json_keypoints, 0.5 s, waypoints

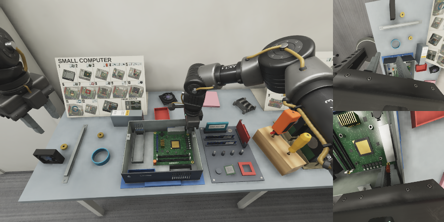R 573 -130 49, 0 0 -100, 100 0 0, 11. L 430 309 306, 1 0 -100, 93 -37 0, 44. Base. Head -3 47. Camera 130 -4 653, 68 -4 -73, -5 -100 0
{"right": {"points": [572.4, -129.9, 169.3, 557.3, -129.6, 49.3, 588.5, -129.7, 49.4]}, "left": {"points": [429.4, 309.2, 426.4, 460.0, 297.7, 306.5, 400.1, 321.3, 306.3]}, "base": [0.0, 0.0, 0.000], "head": [-0.051, 0.819]}

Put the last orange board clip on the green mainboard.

{"right": {"points": [571.8, -129.7, 155.6, 562.1, -129.4, 35.5, 582.3, -129.5, 35.6]}, "left": {"points": [429.6, 308.9, 426.4, 460.2, 297.3, 306.5, 400.2, 321.0, 306.3]}, "base": [0.0, 0.0, 0.001], "head": [-0.049, 0.821]}
